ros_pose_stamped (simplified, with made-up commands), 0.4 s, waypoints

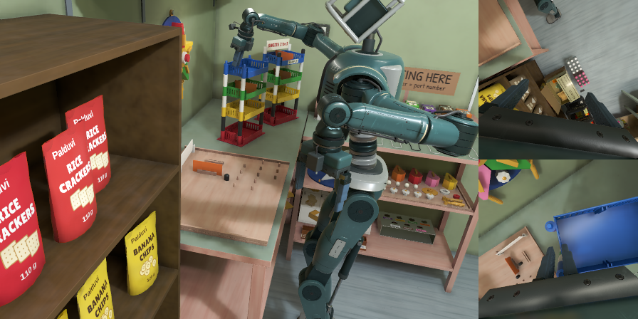R 546 -355 1204, 26 -10 -96, -32 -95 1, 15. L 120 558 1114, 1 0 -100, -80 61 -1, 110. Base. Camera 143 1417 1580, 18 -89 -42, -97 -23 7
right_pose: {position: {x: 0.5463, y: -0.3552, z: 1.2037}, orientation: {x: 0.977, y: -0.159, z: 0.136, w: 0.029}}
right_gripper: {position: 0.0148}
left_pose: {position: {x: 0.1204, y: 0.5580, z: 1.1139}, orientation: {x: -0.444, y: 0.896, z: -0.003, w: 0.003}}
left_gripper: {position: 0.1100}
base: {forward: 0.0000, left: 0.0000, turn_left: 0.000}

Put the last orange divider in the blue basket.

right_pose: {position: {x: 0.5485, y: -0.2648, z: 1.2135}, orientation: {x: 0.983, y: -0.132, z: 0.125, w: 0.023}}
right_gripper: {position: 0.0145}
left_pose: {position: {x: 0.1206, y: 0.5585, z: 1.1134}, orientation: {x: -0.443, y: 0.896, z: -0.003, w: 0.003}}
base: {forward: 0.0000, left: 0.0002, turn_left: 0.000}
